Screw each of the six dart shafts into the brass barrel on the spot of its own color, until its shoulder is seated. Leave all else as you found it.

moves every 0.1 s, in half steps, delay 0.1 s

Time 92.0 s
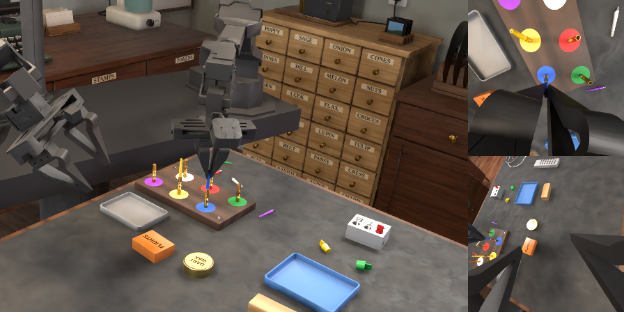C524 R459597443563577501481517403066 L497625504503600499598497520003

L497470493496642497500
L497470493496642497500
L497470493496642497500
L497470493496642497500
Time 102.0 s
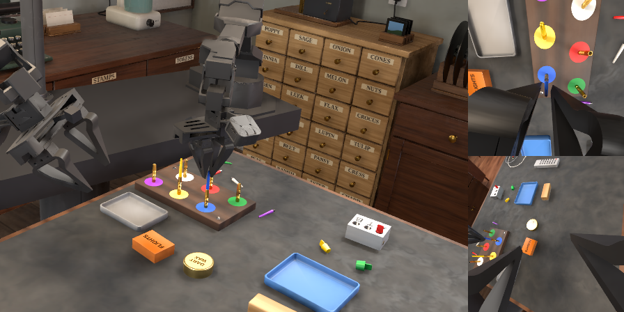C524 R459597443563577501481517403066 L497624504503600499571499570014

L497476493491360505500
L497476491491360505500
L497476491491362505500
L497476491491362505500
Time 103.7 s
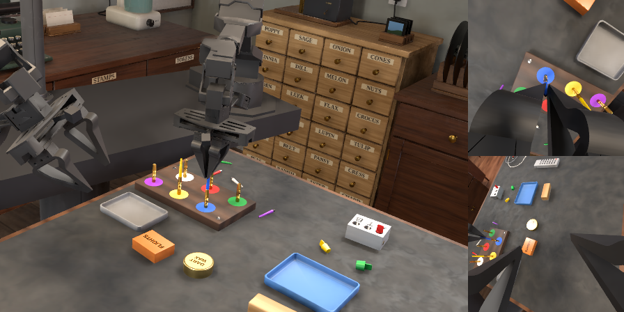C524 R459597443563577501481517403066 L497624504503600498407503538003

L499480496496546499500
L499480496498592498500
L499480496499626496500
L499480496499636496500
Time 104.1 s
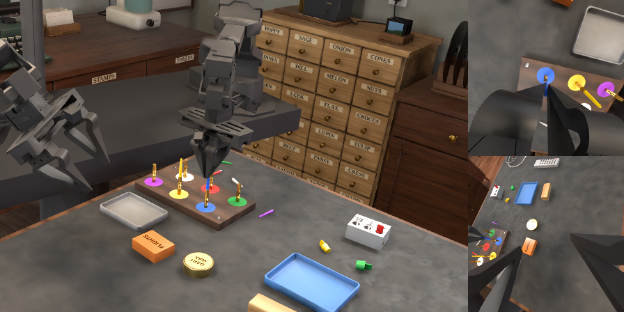C524 R459597443563577501481517403066 L497624504503600498424503565003

L499480494499638496500
L501480494499638496500
L501480494499640496500
L503480492498640498500
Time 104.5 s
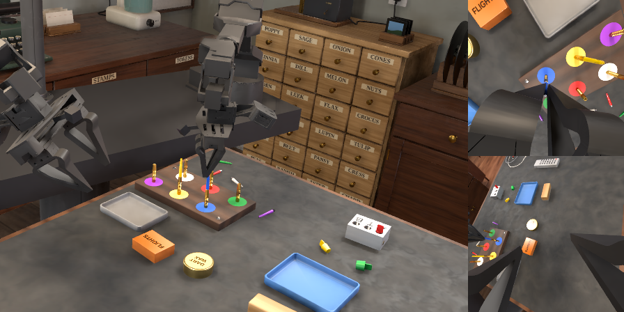C524 R459597443563577501481517403066 L496624504503600498497502600003

L503480492498640498500
L504480490498638498500
L502480490496638497500
L502480490496638497500
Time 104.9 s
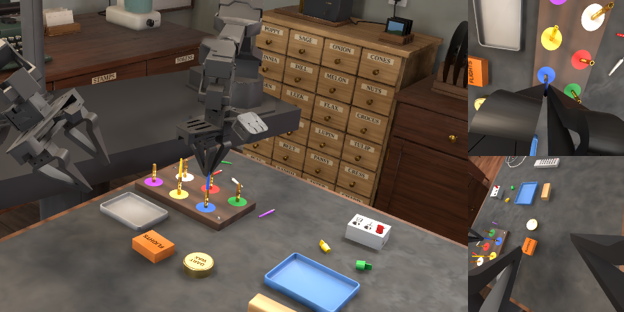C524 R459597443563577501481517403066 L497624504503600499579498561003

L500480490496638497500
L500480490496638497500
L498480489496638497500
L497480491496640497500
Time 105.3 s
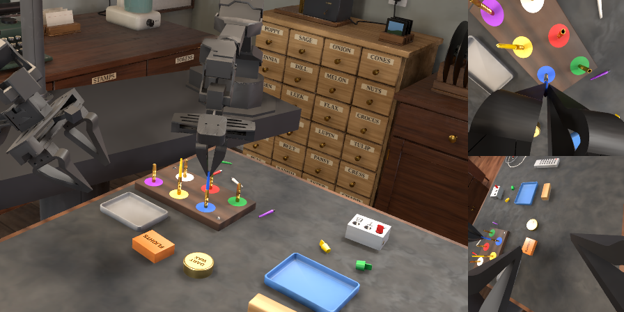C524 R459597443563577501481517403066 L497624504503600499600497493003

L497480491496640497500
L495480491496640497500
L495480491496640497500
L495480491496640497500
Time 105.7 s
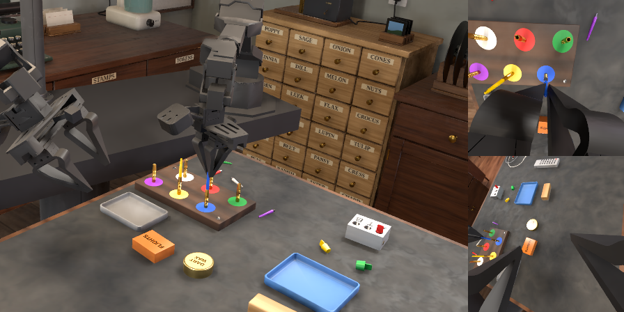C524 R459597443563577501481517403066 L497624504503600499561497421003

L495480493496640497500
L497480493496638497500
L497480493498638498500
L495480495498640498500
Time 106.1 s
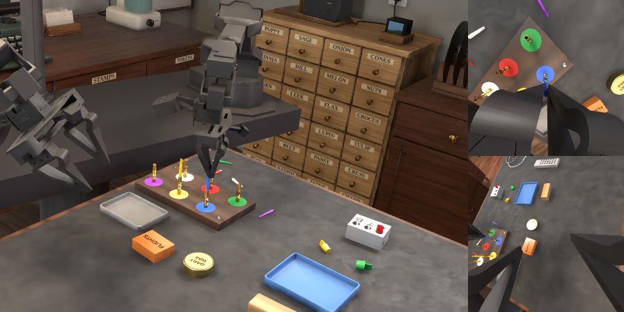C524 R459597443563577501481517403066 L497624504503600498482499402003

L495480495498640498500
L495478493498640498500
L495480495499640496500
L495480495498632498500
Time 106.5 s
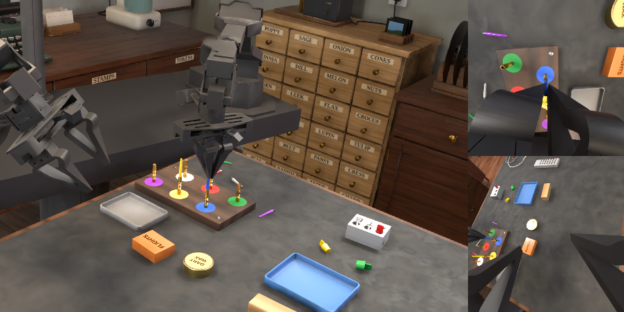C524 R459597443563577501481517403066 L497624504503600498415501447003

L495480495496594497500
L495480495496548499513
hold
L497480495
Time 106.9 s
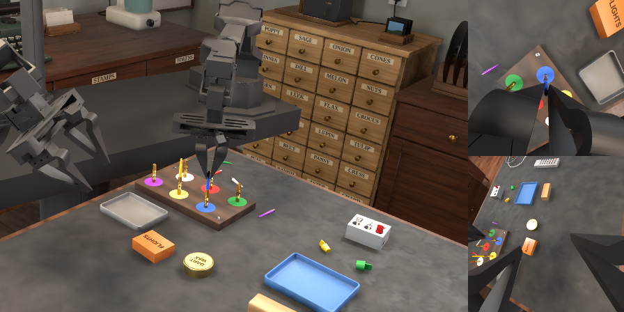C524 R459597443563577501481517403066 L497624504503600498400503495016

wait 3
L495454495492502501500
L495430493490502500500
L495418493484502501500
L497412493475498502503
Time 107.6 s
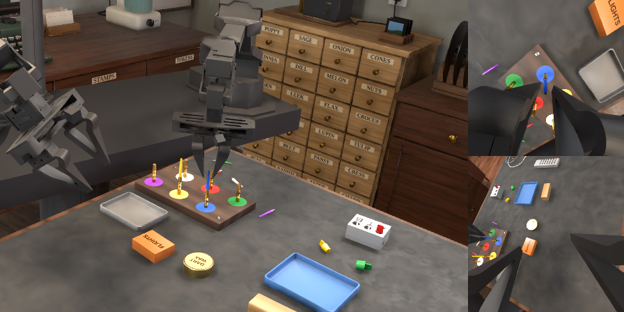C524 R459597443563577501481517403066 L497623504503600499400503496016

L497416508475474502500
L498428526481442503500
L495444546489410502500
L492460560494388501500
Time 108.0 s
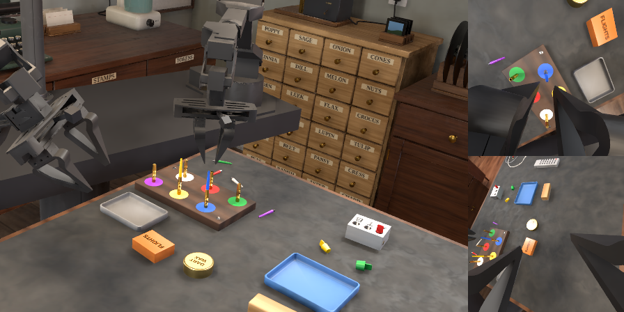C524 R459597443563577501481517403066 L497617507503600492403501475019

L493476568496378499500
L492490572496374497500
L494502572495372495500
L494510572493372491500
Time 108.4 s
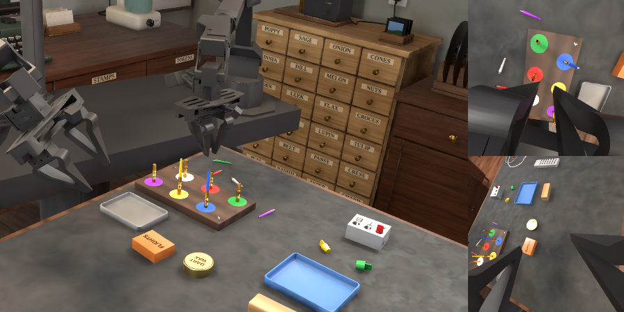C524 R459597443563577501481517403066 L496618518508600499445504417019

L492516572492372487500
L490522573492374485500
L487542577493376479500
L487558577494382475500
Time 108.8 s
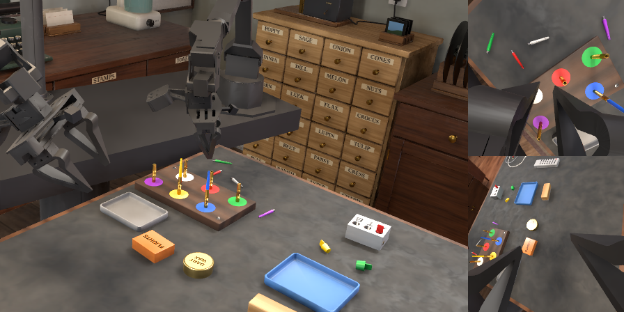C524 R459597443563577501481517403066 L495626531515599508519505402019

L489562565496404475500
L492554547497430479500
L498540526500460488500
hold
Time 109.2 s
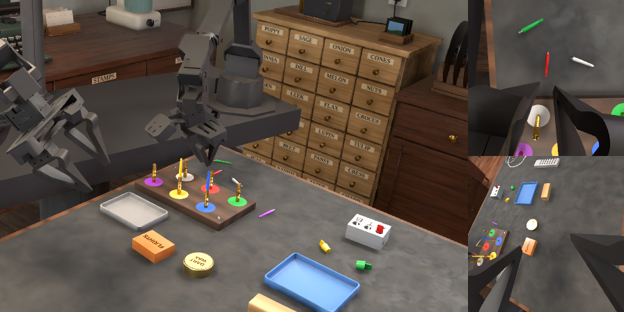C524 R459597443563577501481517403066 L494637541521596517568498427019

hold
hold
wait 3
L510492502494498499500
L517490505490496500500
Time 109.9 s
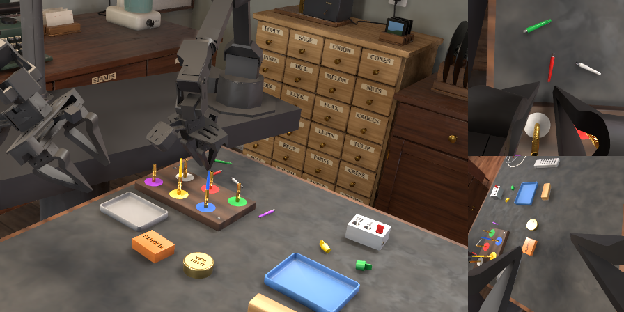C524 R459597443563577501481517403066 L494639542522596519571498430019

L525492506
L528490504488496500500
L524498504492496501500
L517506505
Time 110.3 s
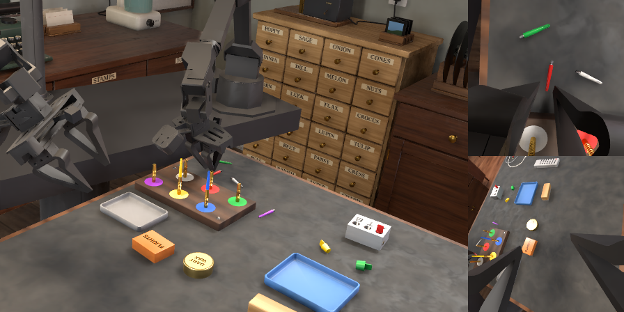C524 R459597443563577501481517403066 L497641545522596518572496431019

L512508502496498499500
L510508502498500500500
L506504501
L504502501500500500500
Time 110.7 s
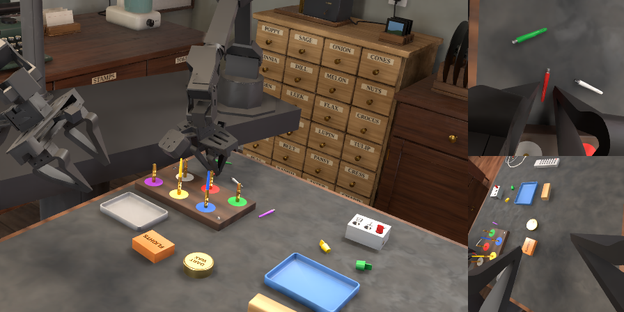C524 R459597443563577501481517403066 L499644546522596518573496432019

hold
hold
L502498498500500500481
hold
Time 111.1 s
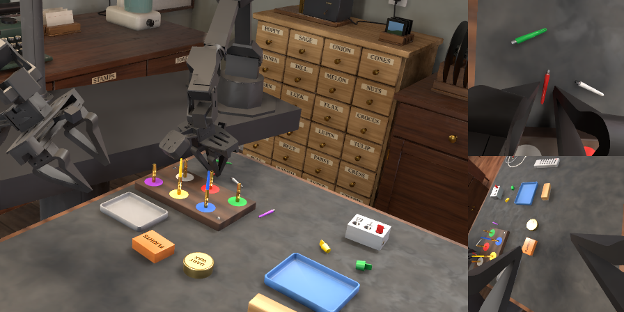C524 R459597443563577501481517403066 L499644547522596518573496432017

hold
hold
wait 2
L504468490496498501500
L501440484493498505500
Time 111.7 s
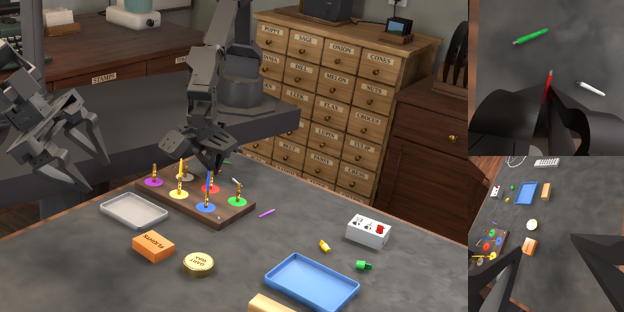C524 R459597443563577501481517403066 L499644547522596518573496432004

L502428476492500523500
L500424465491500545500
L502432460489502569500
L506436461486502587500
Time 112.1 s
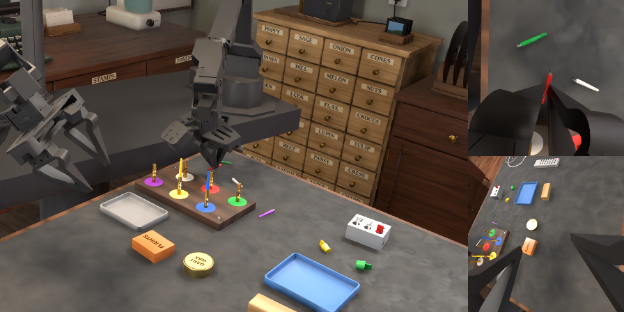C524 R459597443563577501481517403066 L499639546513597519572504430004

L506436461476504595500
L504434460468502598500
L501440460456500596500
L500448464450496593500
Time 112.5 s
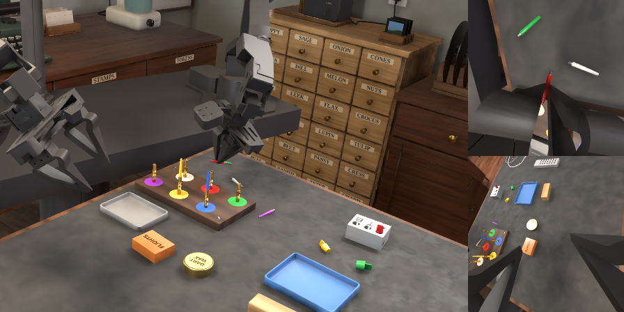C524 R459597443563577501481517403066 L500634542466593514559533426004

L502450460439490587500
L505448458432484580500
L509444455424474569500
L513442456422468558500
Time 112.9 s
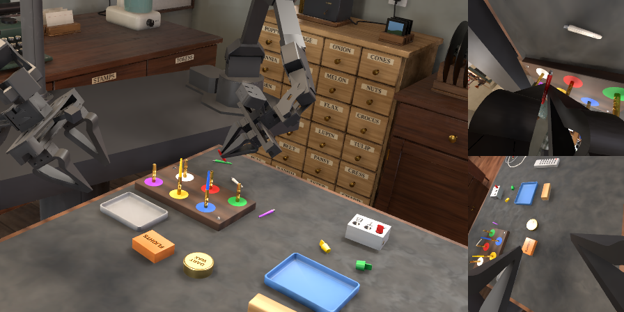C524 R459597443563577501481517403066 L501627536425565488542532415004

L515446460428464543500
L515456468442468531500
L509468479465476519500
L506480489
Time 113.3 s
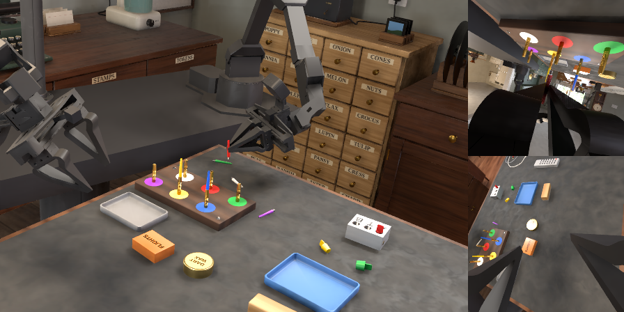C524 R459597443563577501481517403066 L503620530417532455550507413004

hold
hold
hold
hold
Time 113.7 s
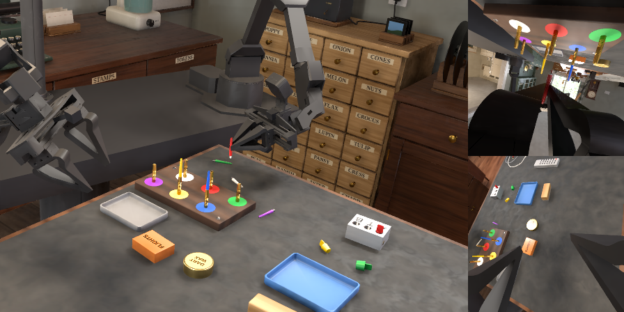C524 R459597443563577501481517403066 L504619529418526448554504416004

hold
L481496481496500501500
L461502465
L448510457496502501500
L450510461
L472510473496500501500
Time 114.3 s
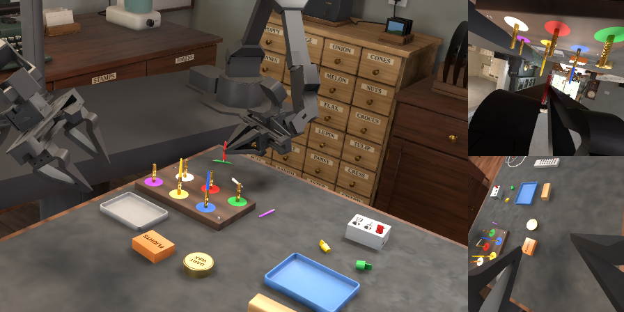C524 R459597443563577501481517403066 L499620526418525449554505416004

L491506482
L502500488494498501500
hold
hold
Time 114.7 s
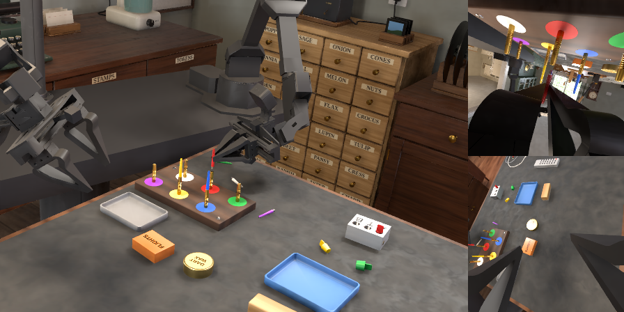C524 R459597443563577501481517403066 L495624524417524449553505416004

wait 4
L505488497498500502500
L506492501
hold
L506494499
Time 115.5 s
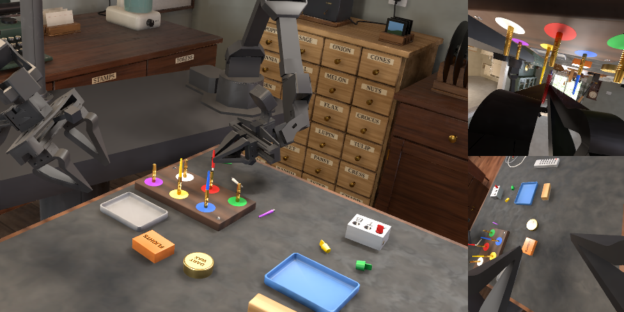C524 R459597443563577501481517403066 L495624524417524449553505416004

L504498499
L502500498
L502498498
hold
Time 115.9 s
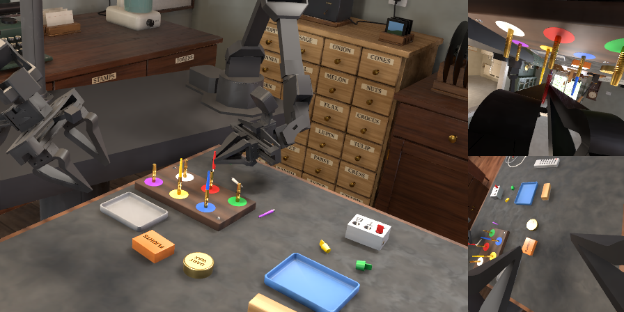C524 R459597443563577501481517403066 L496625524417524449553505416004

hold
L503496496498500500500
hold
L502498498
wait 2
L500484498
L498472500496500499500
L498470500494500499500
L496472501494500497500
L496484499496500497500
